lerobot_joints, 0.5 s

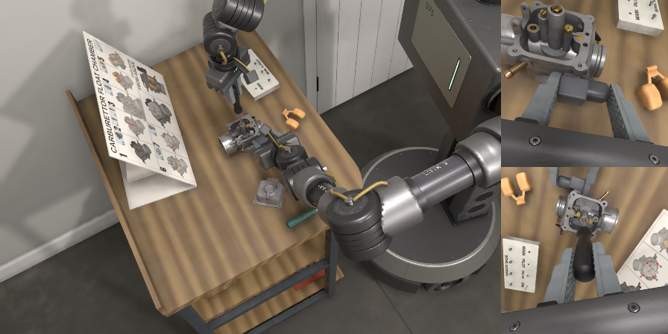R joints 126 7 -132 87 -54 38 -143, 576 -127 1007, 0 0 -100, 75 66 0, 19. L joints 88 15 -124 98 0 -7 -92, 525 -86 834, 17 -80 -57, -98 -21 0, 50. Torso joints 672. Base. Camera 623 654 1989, -3 -50 -86, -96 26 -12
{"right_j1.pos": 126.4, "right_j2.pos": 6.6, "right_j3.pos": -132.5, "right_j4.pos": 87.0, "right_j5.pos": -54.4, "right_j6.pos": 37.8, "right_j7.pos": -142.9, "right_grip.pos": 18, "left_j1.pos": 88.4, "left_j2.pos": 14.9, "left_j3.pos": -124.3, "left_j4.pos": 98.3, "left_j5.pos": -0.2, "left_j6.pos": -7.1, "left_j7.pos": -92.5, "left_grip.pos": 46, "t1.pos": 672.2, "forward.pos": 0.0, "left.pos": 0.0, "turn_left.pos": 0.0}

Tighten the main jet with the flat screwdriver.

{"right_j1.pos": 126.3, "right_j2.pos": 6.7, "right_j3.pos": -132.4, "right_j4.pos": 87.1, "right_j5.pos": -54.4, "right_j6.pos": 37.7, "right_j7.pos": -142.8, "right_grip.pos": 0, "left_j1.pos": 88.4, "left_j2.pos": 14.7, "left_j3.pos": -124.4, "left_j4.pos": 98.2, "left_j5.pos": -0.4, "left_j6.pos": -7.0, "left_j7.pos": -92.4, "left_grip.pos": 37, "t1.pos": 672.0, "forward.pos": 0.0, "left.pos": 0.0, "turn_left.pos": 0.0}
